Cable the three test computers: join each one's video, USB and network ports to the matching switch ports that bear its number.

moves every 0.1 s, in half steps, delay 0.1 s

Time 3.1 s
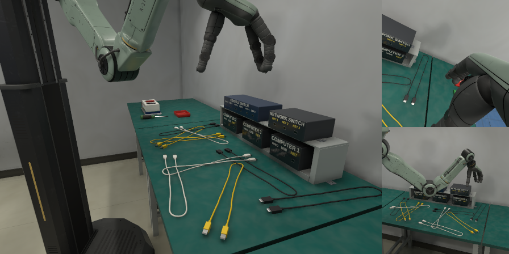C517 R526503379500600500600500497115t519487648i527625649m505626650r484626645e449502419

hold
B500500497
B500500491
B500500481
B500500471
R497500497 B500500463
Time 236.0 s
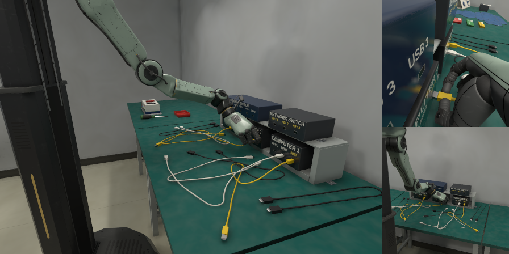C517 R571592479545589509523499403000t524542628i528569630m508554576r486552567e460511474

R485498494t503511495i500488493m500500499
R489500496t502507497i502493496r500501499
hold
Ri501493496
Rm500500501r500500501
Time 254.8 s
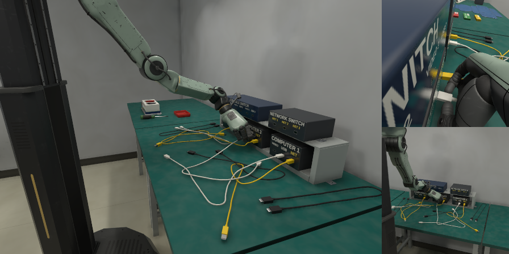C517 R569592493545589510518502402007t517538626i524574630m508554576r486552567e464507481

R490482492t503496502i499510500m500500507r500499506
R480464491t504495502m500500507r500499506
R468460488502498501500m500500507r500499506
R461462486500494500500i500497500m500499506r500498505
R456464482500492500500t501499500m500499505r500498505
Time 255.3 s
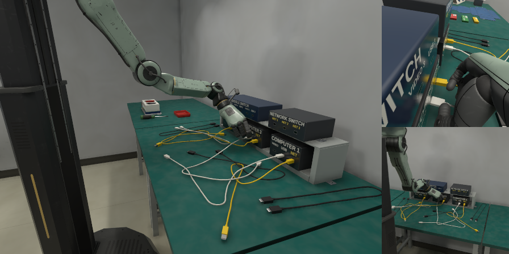C517 R565585491545589511518503402016t521534628i523584630m508553584r487550575e456513477

R458470480500488500500m500500503
R462486475500468500500i500498500
R468500471500446500500
R472506471500442500500
R477508475501448498500
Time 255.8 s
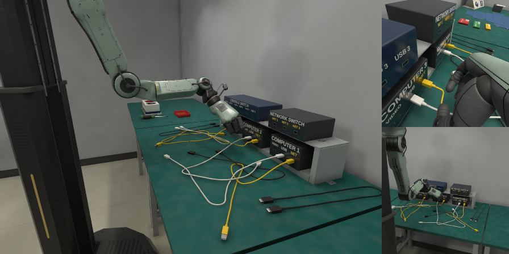C517 R554580486540589522543503410014t522533628i523580630m508552589r487548579e436523465

R480512478501452498500
R484512479500456500500
R485510482500460500500
R485512482501462498500
R485512482501462498500
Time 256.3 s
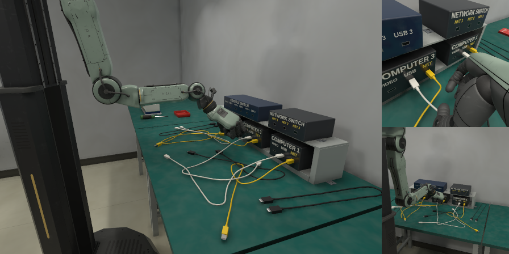C517 R548582480526589537578503438014t522533628i523580630m508552589r487548579e423526457

R487512483500462500500
R487512483500462500500
R488512485500464500500
R487512484500464500500
R487514483500460500500
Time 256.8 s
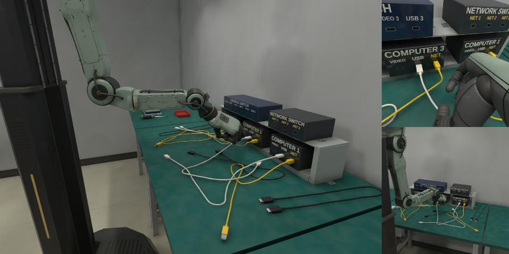C517 R544586476512589544595503469014t522533628i523580630m508552589r487548579e422526454

R485516482499458502500
R487516483499458502500
R487518483500456500500
R483520481500454500500
R485518484500460500500
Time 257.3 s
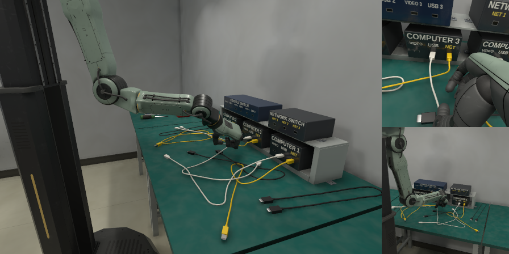C517 R540590471493589545600503509014t522533628i523580630m508552589r487548579e430525451

R490514488500468500500
R495508492500480500500
hold
R498502499
hold
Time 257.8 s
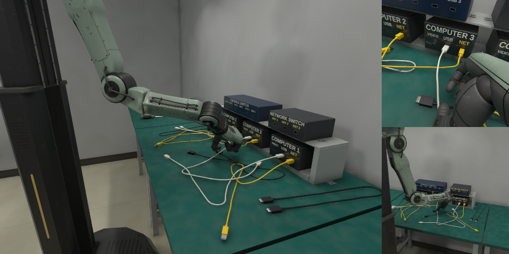C517 R537593468483589543594503533014t522533628i523580630m508552589r487548579e438523448

hold
R498504506500498500500
R494510515497494501500
R493516525497488501500
R489522534500484500500
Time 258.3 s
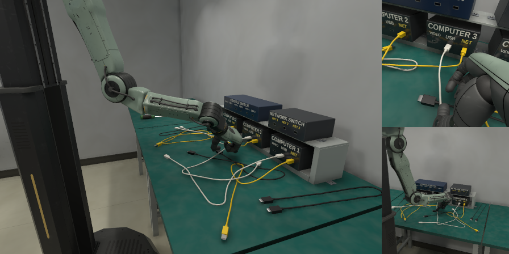C517 R536595470481589541594503535014t522533628i523580630m508552589r487548579e438522448

R491528531500486500500
R495530519500492500500
R497526509
R497522503
R496516501
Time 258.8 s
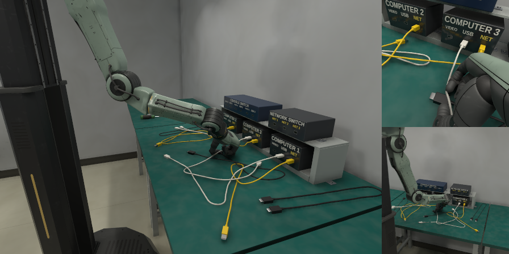C517 R534601476477589539590503544014t522533628i523580630m508552589r487548579e442521449

R496510501
Ri500500501
Rt500503499i500498500m500500499r500500499
Rt501505498i501496499m500500496r500500496
Rt502513496i502489497
Rt502521492i503481492m500500496r500500496
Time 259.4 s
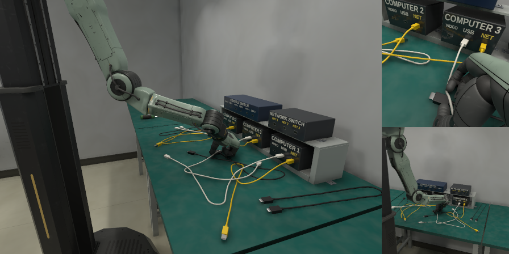C517 R534602476478589540590503544013t522534628i523580629m508553588r487548578e443521449

Rt503523490i504477489m500500496r500500497
Ri504477489m500500496r500500497
Rt503519490m500500496r500501497
R492506499t503519489i503476488m500500496r500501497
Rt503520489i502475487m500500497r500501497
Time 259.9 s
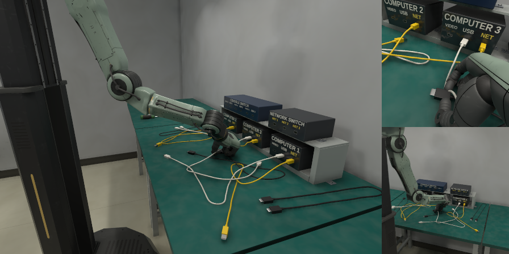C517 R535603476478589540590503544003t523543627i527577629m508553581r487549572e443521449

Rt503520488i503474486m500501497r500501497
Rt504521487
Rt503522487m500501498r500501498
Ri505474486r500502499
hold
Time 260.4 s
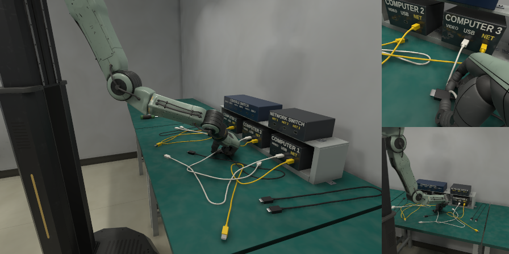C517 R535602477478589540590503544003t522543627i524577630m508554576r487551568e443521449

Rt504522486
hold
hold
Ri504473485
hold
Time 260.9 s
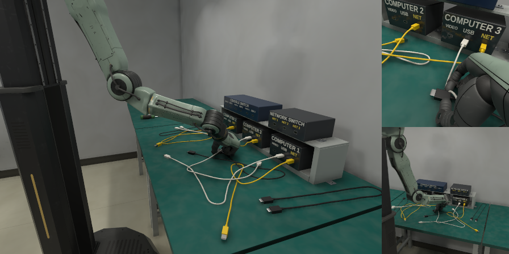C517 R535602476478589540590503544004t522543627i525577630m508554576r487552567e443521449

hold
R500500500500500500500
hold
Rt504523486
Ri504473484
R500500500500500500500
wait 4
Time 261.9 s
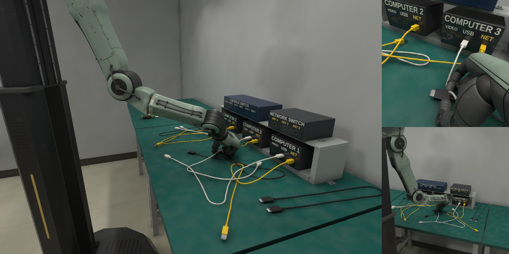C517 R535602477478589540590502544004t522542628i524576631m508554576r487552567e443521449

R500500500
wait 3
Rt504522486i505475485r500499500
Rt502512493i503484492m500499505r500498504
Rt500497501i500497498m500498510r500499506
Rt500491501i499505500m500501509r500497509
Rt499491501m500501508r500498508
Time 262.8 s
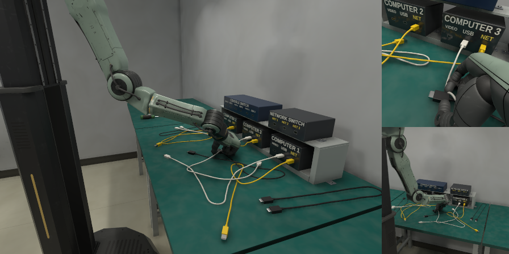C517 R535602477478589540590502544007t522538629i524576630m508552583r487550572e443521449

Rt500493500i499505500m500500505r500499506
Rt500498500i499504501m500500502
Rm500499501r500500501
hold
hold
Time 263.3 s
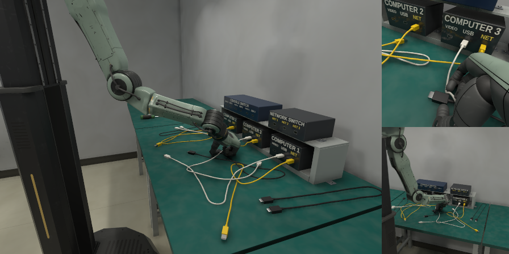C517 R535602476478589540590502544016t522532629i523581630m508552590r487548580e443521449

R498502499
R494504498499500502500
R490500498497500503500
R491490501
R494482504i500499500
R497476503i500498500
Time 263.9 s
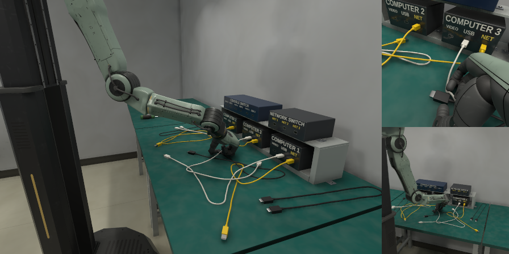C517 R534601476477589539590504544017t522532629i523583631m508552590r487548580e441522449

R499478504
R499488502
hold
R500500500
hold
R499500504
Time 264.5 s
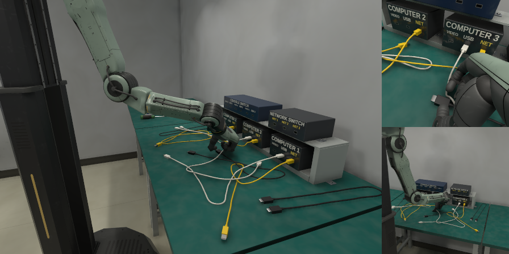C517 R533597477477589539590504544016t522532629i523581631m508552590r487548580e440522450

R496502511
R494506521502500501500
R491510531
R490516526
R497524509
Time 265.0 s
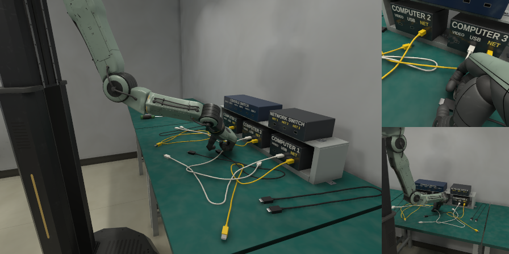C517 R532599482477589539590504544016t522532629i523581631m508552590r487548580e438523451

R503526491503502499500
R512514473
R518502464500500500500
R514500467
R509500480
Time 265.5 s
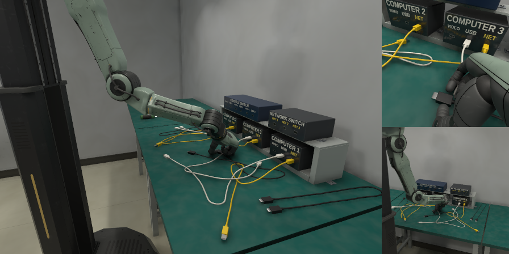C517 R534602477477589540590503543016t522532629i523581631m508552590r487548580e442521449

R501498498
R494496511
hold
Ri500500499
R502500501
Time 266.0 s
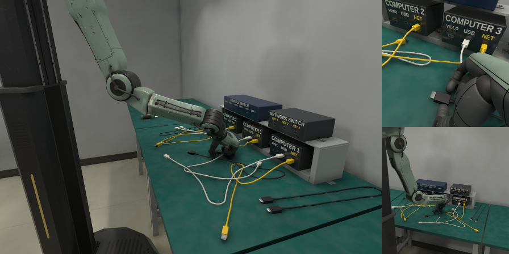C517 R534602477477589540590503543016t522532629i523581631m508552590r487548580e442521449

hold
hold
R499502502498498499500
R501506503498496499500
R501508503500496500500i500500501
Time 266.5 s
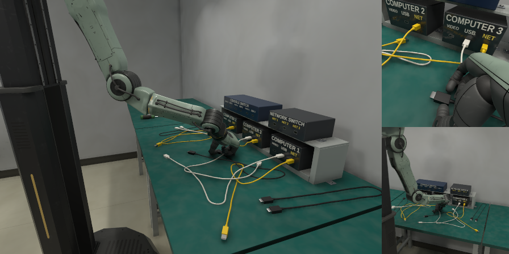C517 R534602477477589539590503544016t522532629i523581630m508552590r487548580e443521449

R502506501500498500500
Rm499501500
R497506501
Rt499501499m500501501
hold
Rt500502500i500499501
Rt500505501i500496501m500499500
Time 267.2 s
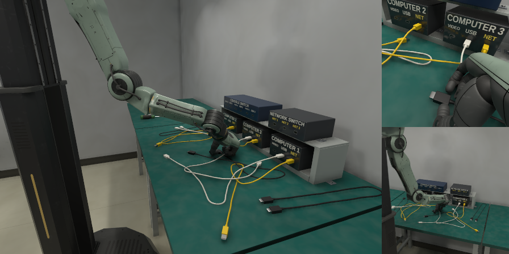C517 R535603477477589539589503545015t522533628i523579630m508553590r487548580e444521449

hold
Ri500495500
Ri500495500
Rt500502499i501495500
Rt500502498i500496498m500500499
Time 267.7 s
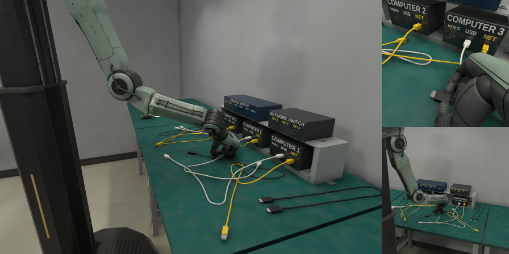C517 R535602477477589539589503545007t522537629i524574631m508552590r487548580e444521449

Rt501513493i502487493m500500497r500500497
Rt503523488i505479487m500500496r500500496
Rt503525487i505476486m500500496
Rm500500496r500500497
Rt503525486i505475485m500500496r500500497
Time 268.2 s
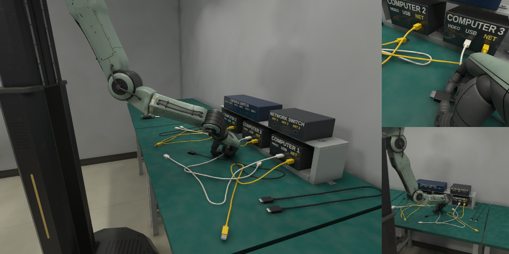C517 R535603477477589539589503545005t523539628i524573630m508552585r487548576e444521449

Rt503526485m500500496r500500497
Ri505475484m500500496r500501497
Rm500500496r500501497
hold
Rt503526485i505474484m500501497r500501497
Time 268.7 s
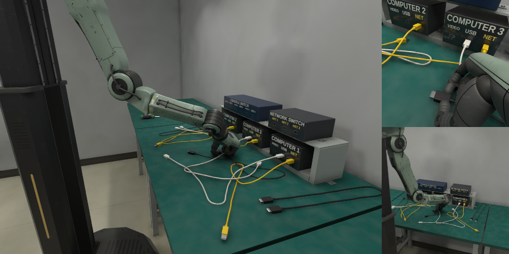C517 R535602477477589539589503545004t523539628i524572631m508552578r487549571e444521449

hold
hold
R498484499t503525486i505475485m500501499r500502499
R498462499499504502500t503524487i505477486
R501452504500524500500t502522489i504478487r500501499
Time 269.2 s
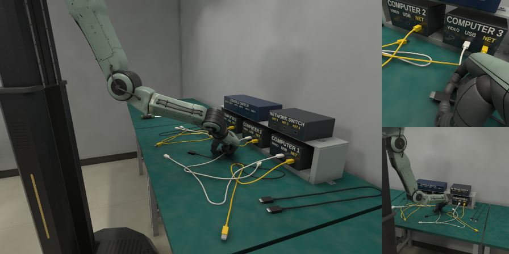C517 R535600477477589539589503545005t522539629i524572632m508554576r487551568e443521449

R500454511500544500500t503521489i505479487
R500462517501550498500t503522489
R504476518501548498500t503521489
R504486518503546499500
R506490519503544499500i505479488
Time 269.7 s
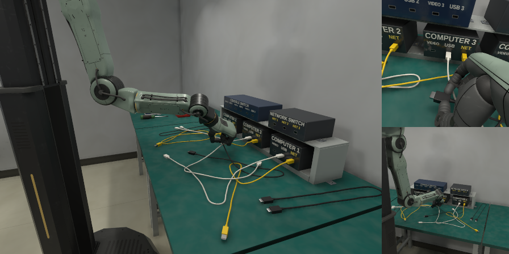C517 R536590481495589545600503506005t522539629i524572632m508554576r487552567e426525453

R506492517501540498500
R506492517500536500500
R505494517500536500500
R507494515501536498500
R509496516501534498500
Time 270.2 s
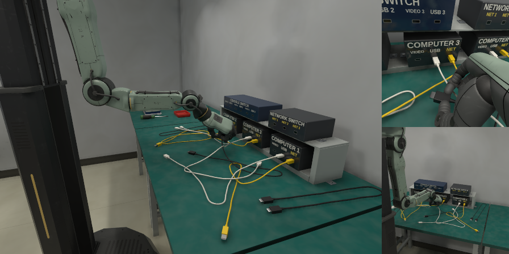C517 R538588485512589544595502469005t522539629i524572632m508554576r487552567e417526455

R509496516500534500500
R509498516500534500500
R510498519501536498500
R510498519498538499500
R512498519498540499500
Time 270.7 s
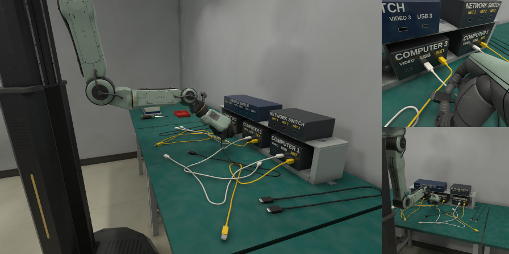C517 R542587490527589537580501440005t522539629i524572632m508554576r487552567e418526457

R514498520500540500500
R517500523500542500500
R522506527500550500500
R527508531500554500500
R531510531498546499500
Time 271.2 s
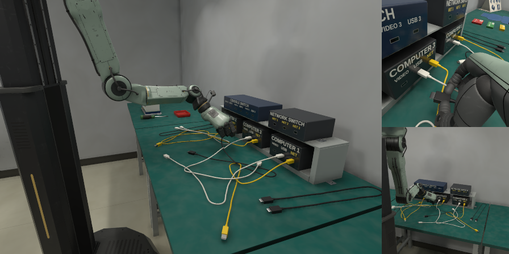C517 R547587496541588522547500412005t522539629i524572632m508554576r487552567e430524465

R537514526498534499500
R539514523500524500500
R534512517
R526510510
hold
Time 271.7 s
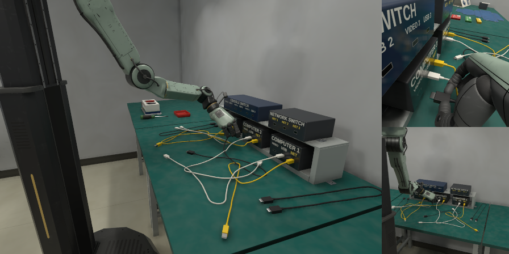C517 R557591501546588511525499403005t522539629i524572632m508554576r487552567e450515480

R502500501t503519490i504481488
Rt502515493i503484491m500500499
Rt502511496i502488494r500501499
Rt502510496i502489494r500500499
hold
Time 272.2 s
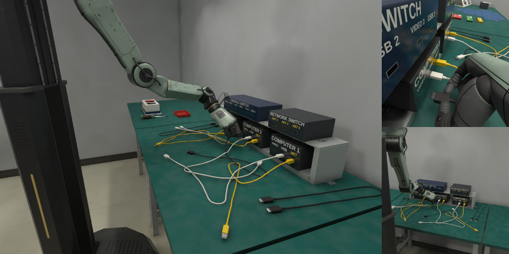C517 R558591502546588511525500403005t522538629i524572632m508554575r487552567e452514481

R506498502499502502500m500500501r500500501
R512496502497504501500
R516496504t502511495
R512500502t502510496
R510500502500502500500
